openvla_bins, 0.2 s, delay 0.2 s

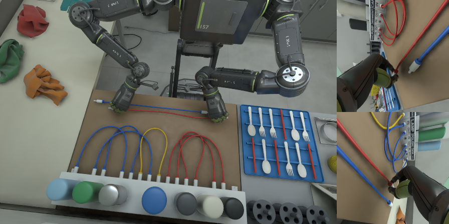R -241 -21 852, -66 24 71, -9 91 -40, 0, tips 15 39 124, 17 62 127, 6 44 65, -10 41 57, -21 38 54. L 244 24 850, 61 37 70, 10 -91 39, 0, tips 18 -37 122, 16 -60 125, 7 -45 63, -10 -43 56, -21 -38 53. Base. Camera 810, 3 -40 -92

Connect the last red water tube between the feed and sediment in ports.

142 133 98 129 113 97 0 128 128 128 128 128 128 128 128 128 128 128 128 128 128 128 129 132 99 127 142 159 0 128 128 128 128 128 128 128 128 128 128 128 128 128 128 128 128 128 128
